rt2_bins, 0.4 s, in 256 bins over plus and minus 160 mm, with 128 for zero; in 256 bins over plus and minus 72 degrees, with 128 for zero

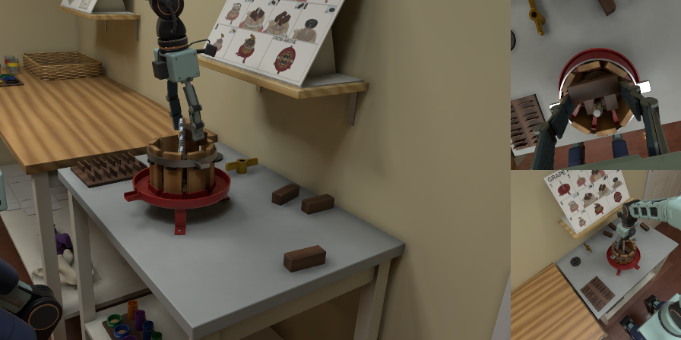R 495 -96 209, 17 1 -98, 5 -100 0, 83. Base. Camera 19 -1106 550, 51 77 -37, 84 -54 5

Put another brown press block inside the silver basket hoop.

0 126 128 100 128 129 128 122 128 128 128
